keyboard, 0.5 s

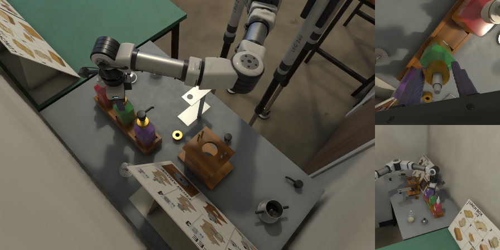R -175 740 453, 0 100 -1, -14 1 99, 46. Base. Camera 899, 5 89 45, 100 -6 0

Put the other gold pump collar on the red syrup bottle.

> d11 r44 w5 q8 z12
